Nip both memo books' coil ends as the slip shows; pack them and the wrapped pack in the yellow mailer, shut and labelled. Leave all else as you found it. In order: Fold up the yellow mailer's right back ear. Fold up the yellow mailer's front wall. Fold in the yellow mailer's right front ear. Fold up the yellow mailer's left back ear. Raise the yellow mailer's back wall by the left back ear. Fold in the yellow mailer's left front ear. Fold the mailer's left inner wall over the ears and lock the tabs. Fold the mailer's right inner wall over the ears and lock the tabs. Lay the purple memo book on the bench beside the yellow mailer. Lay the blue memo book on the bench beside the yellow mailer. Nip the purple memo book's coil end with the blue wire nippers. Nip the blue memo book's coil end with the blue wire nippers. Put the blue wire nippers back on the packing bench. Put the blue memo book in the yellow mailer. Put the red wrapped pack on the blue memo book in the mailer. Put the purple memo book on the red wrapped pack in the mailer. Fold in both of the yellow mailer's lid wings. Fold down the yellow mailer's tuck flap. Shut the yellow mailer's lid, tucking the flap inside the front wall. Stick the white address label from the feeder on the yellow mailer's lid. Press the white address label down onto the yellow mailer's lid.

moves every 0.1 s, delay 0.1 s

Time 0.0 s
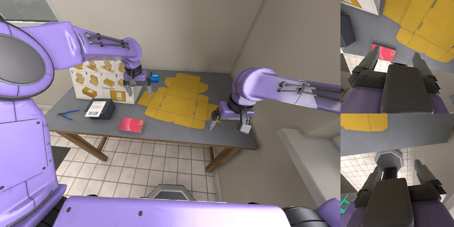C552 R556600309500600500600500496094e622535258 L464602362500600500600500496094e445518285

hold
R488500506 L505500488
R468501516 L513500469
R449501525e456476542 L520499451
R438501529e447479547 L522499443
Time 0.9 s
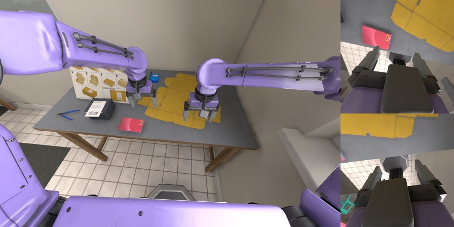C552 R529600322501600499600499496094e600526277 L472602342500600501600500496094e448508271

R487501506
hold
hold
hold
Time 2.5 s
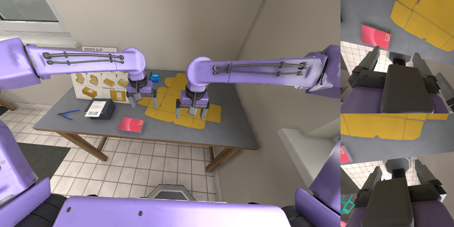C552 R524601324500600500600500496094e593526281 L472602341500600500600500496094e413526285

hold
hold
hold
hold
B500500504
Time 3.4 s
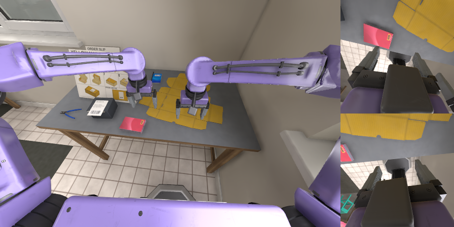C552 R524601325500600500600500496094e593526281 L472602342500600500600500496094e410529287

B500500559
L498500500 B500500567
R499500500 B500500574
B500500580
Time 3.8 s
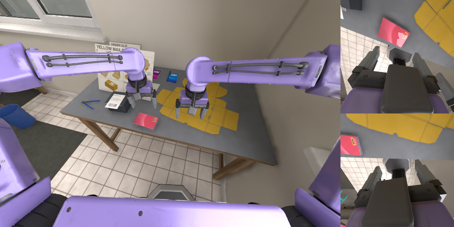C552 R524600325500600500600500496094e593526281 L472602341500600500600500496094e410529287

B500500584
L499500499 B500500586
B500500586
B500500583
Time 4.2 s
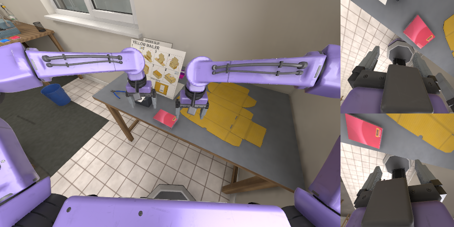C552 R523601325500600500600500496094e593526281 L471602341500600500600500496094e410529286

B500500579
B500500573
B500500566
L501500500 B500500557
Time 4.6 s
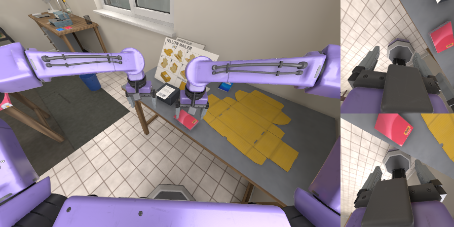C552 R523601325500600500600500496094e593526281 L471602341500600500600500496094e410529286

B500500547
B500500535
B500500523
R502500500 L502500500
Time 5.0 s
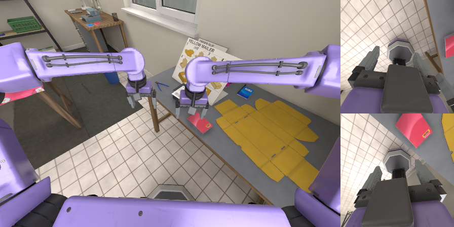C552 R523601325500600500600500496094e593526281 L472602341500600500600500496094e411529287

B506500499
B518500488
L502500502 B533499478
R501502504 B546499468
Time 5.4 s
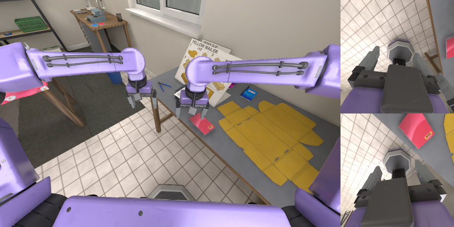C551 R524600325500600500600500496094e593526283 L472601342500600501600500496094e411529288

B557498462
R502501501 B564498459
B567497456
L501500500 B565497457
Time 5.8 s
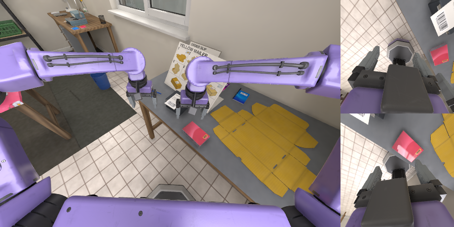C552 R524600325500600500600500496094e593526281 L472602342500600500600500496094e411529287

R501500500 B561498459
B554498466
B544499472
R499499498 B530499480
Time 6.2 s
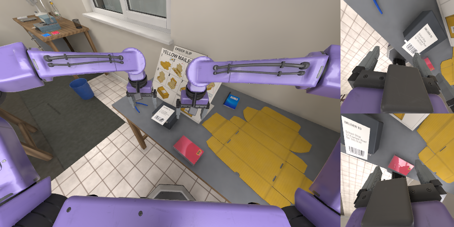C552 R524601324500600500600500496094e593526280 L472602341500600500600500496094e411529286

B514500491
L498498496 B503500493
B497500487
R499499498 B495500474
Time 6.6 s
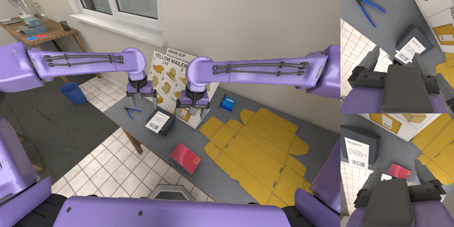C552 R524601324500600499600500496094e593526280 L472602341500600500600500496094e411529286

R501501501 L502500501 B492500461
B490500449
R502500499 B489500439
B487500431
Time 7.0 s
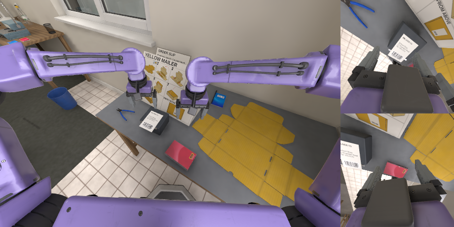C552 R524601324500600500600500496094e593526280 L472602341500600500600500496094e411529286

R501499499 L501499499 B486501424
L501500500 B485501419
B485501415
L501500500 B484501414
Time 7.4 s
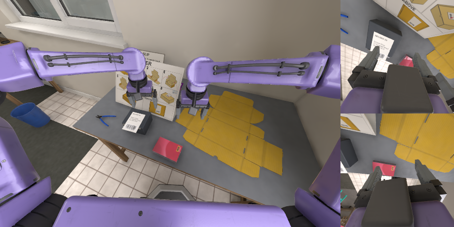C552 R524601324500600500600500496094e593526281 L472602342500600500600500496094e411529287

B484501414
B484501416
B485501420
B486501426
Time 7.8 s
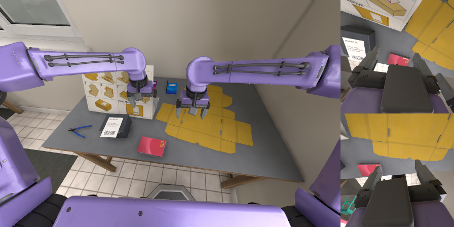C552 R524601324500600500600500496094e593526281 L472602342500600500600500496094e411529287

B488501434
B489500444
L499500500 B491500454
L498500500 B493500466
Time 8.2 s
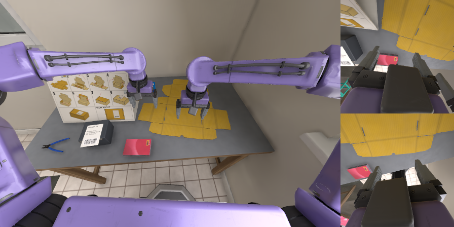C552 R524601324500600500600500496094e593526281 L472602342500600500600500496094e411529287

R499500500 B496500478
B498500491
R498500501 L498500500
hold
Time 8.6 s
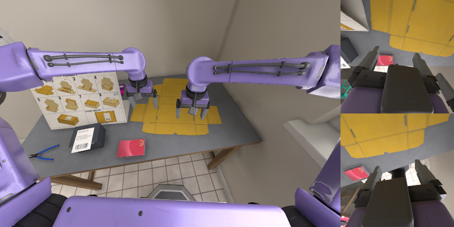C552 R524601325500600500600500496094e593526281 L472602342500600500600500496094e411529287

hold
hold
L501500500
hold
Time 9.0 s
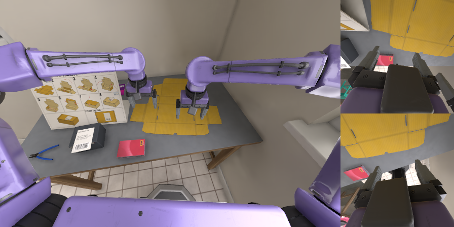C552 R524601325500600500600500496094e593526281 L472602341500600500600500496094e411529287

hold
R508507518 L513510514501500498481
R517514537500500501500 L527520529503500495460
R524521553e502523519 L539529541505500492468
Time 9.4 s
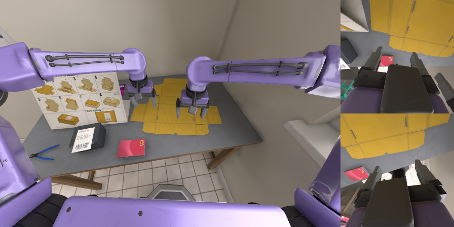C552 R525601327500600500600500497094e593526282 L474603344501600501600499496064e412529288

R526523558500500502500e502527520 L542532546506501490465
R526522557e499528521 L542531545506501489500
R525521555501500501500e496527520 L541530544507501488481
R525520555501500501500e493527520 L540532543507501488500
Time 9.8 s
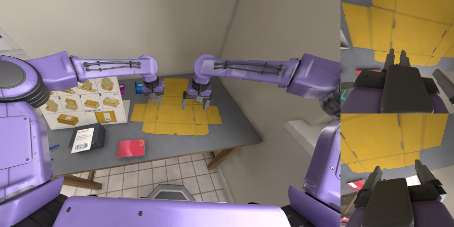C552 R533609346498600499600502497094e593534288 L487613358512599506599488495004e421537297

R526522556501501502500e490529521 L539537541508501488500
R526522557e486531521 L533545534507501489500
R526522557501501502500e482534521 L524549525506501491500
R524524555 L513538514504501494500
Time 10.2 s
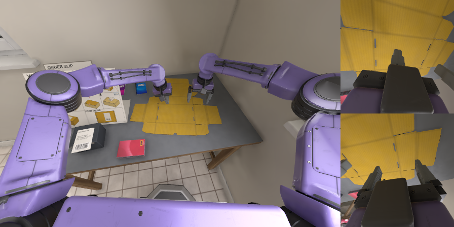C552 R542616365496600499600504496094e590544295 L500627371524596513597476493000e430549305

R522528552 L506520507
R518538543502500501500
R514544532
R509535519
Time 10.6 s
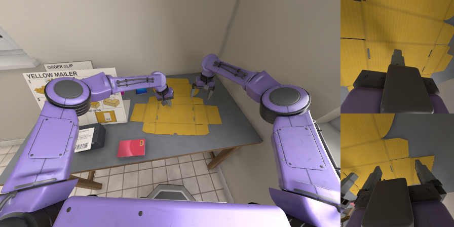C552 R549627382494600499600506496094e580558302 L503634374528595515596473491000e432556308

R504519509
R501505503501500500500
hold
hold
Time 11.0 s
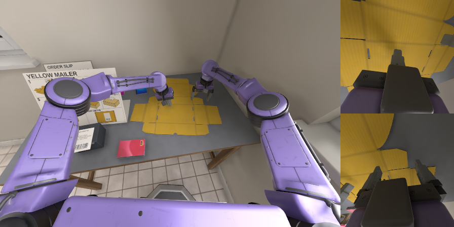C552 R551634385494600500600506496094e575565305 L502634374528595515596473491000e432556308

R499500501
hold
hold
R499505501 L499508501
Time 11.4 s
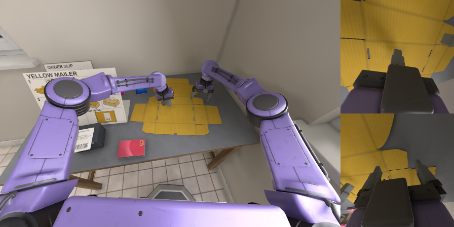C552 R551634385494600500600506496094e575566305 L502634374528595515596473491000e432556308

R499511503 L499515503
R499517503 L499520503
R500517503 L500517502
R500512501 L500510500
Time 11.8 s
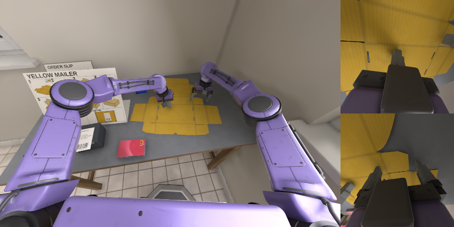C552 R550638386494600500600506496094e573568305 L502638375528595515596473491000e433558308

hold
hold
hold
hold
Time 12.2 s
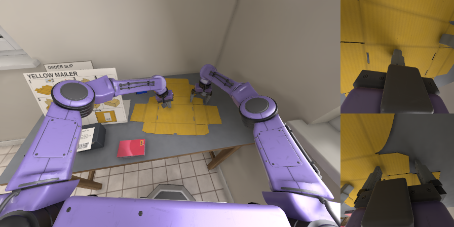C552 R550640386494600500600506496094e572570306 L502639375529595516596472491000e433558309

hold
R494500501 L500509499
R488500501 L500511499
R486501501
R489502502
R494502502
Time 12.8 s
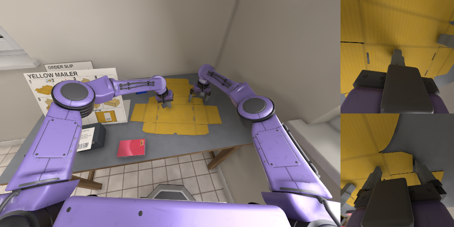C552 R547639387494600500600506496094e570570306 L502639376529594516596472491000e433559309

hold
hold
hold
hold
R498497501
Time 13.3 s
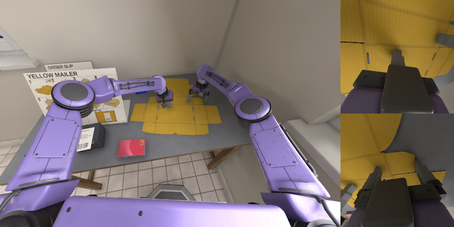C552 R546640387495600500600505496094e568571306 L502639376529595516596472491000e433559309

R497493501
R496488501
R495486502
R494484502
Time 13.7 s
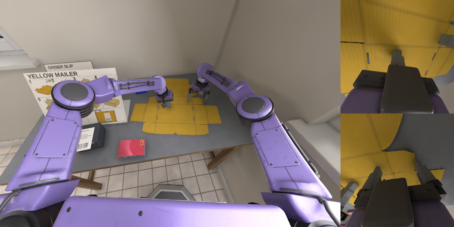C552 R546637386494600500600506496094e569569306 L502639376529594516596472491000e433559309

R495483502
R493484502
R494487502500500501500
R501494502504500502500e521490497
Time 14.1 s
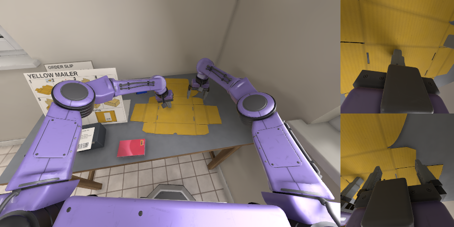C552 R544631387494600501600506496094e568567306 L502639376529594516596472491000e433559309

R511502501508501505500e543484493
R516513500511501510500e557488490
R515520500511501514500
R508520500510501516500
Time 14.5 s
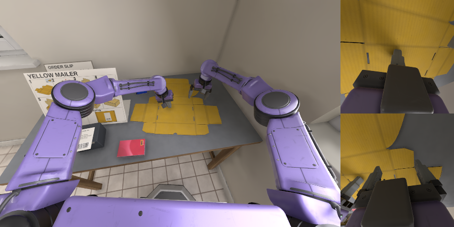C552 R547632387487599510599513496094e579563304 L502639376529594516596472491000e433559309

R502514501508502515500
R496507501505501512500
R492501502502501510500
R491493502502500509500
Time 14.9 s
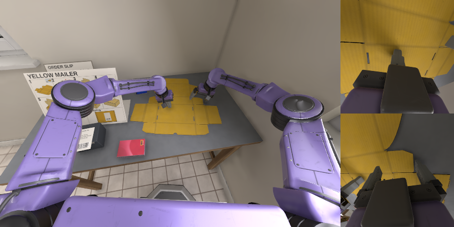C552 R548636387472594519596529496094e592564301 L502639376529594516596472491000e433559309

R491487502502501511500
R489480502504501513500
R489478502504502513500
R489479502505503512500
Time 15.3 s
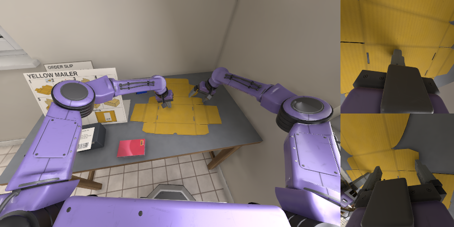C552 R545631387461589522591541496094e596564299 L502639376529594516596472491000e433558309

R487483502505503509500
R484486502504502505500
R482490502503501501500
R479495503500500495500
